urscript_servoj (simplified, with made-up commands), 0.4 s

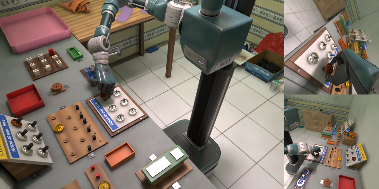R joints 98 73 -116 121 -73 33 111, 449 -161 50, 38 5 -92, -7 100 2, 21, tips 15 21 124, 15 69 125, 6 45 63, -10 42 56, -22 42 51. Torso joints 626. Base. Camera 680 523 765, -37 -59 -71, -84 54 0
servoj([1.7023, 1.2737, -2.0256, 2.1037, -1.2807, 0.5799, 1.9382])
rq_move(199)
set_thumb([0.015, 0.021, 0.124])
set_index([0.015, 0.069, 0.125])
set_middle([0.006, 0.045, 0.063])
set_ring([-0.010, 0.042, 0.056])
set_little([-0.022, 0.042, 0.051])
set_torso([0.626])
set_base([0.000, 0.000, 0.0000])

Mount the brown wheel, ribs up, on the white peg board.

servoj([1.6969, 1.2735, -2.0280, 2.1029, -1.2839, 0.5745, 1.9367])
rq_move(238)
set_thumb([0.017, 0.038, 0.120])
set_index([0.017, 0.051, 0.121])
set_middle([0.006, 0.044, 0.062])
set_ring([-0.011, 0.043, 0.056])
set_little([-0.021, 0.041, 0.052])
